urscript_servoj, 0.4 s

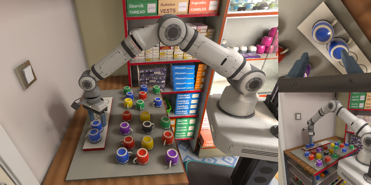R joints -15 52 73 0 55 -54, 703 171 917, 0 0 -100, 93 -36 0, 68. Torso joints 539. Base. Camera 366 706 1441, 20 -83 -53, -98 -21 -4
servoj([-0.2595, 0.9152, 1.2703, 0.0023, 0.9515, -0.9424])
rq_move(98)
set_torso([0.539])
set_base([0.000, 0.000, 0.0000])

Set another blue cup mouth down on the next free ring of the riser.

servoj([-0.3854, 0.7976, 1.5306, 0.0044, 0.8117, -0.9838])
set_base([0.000, 0.000, 0.0001])
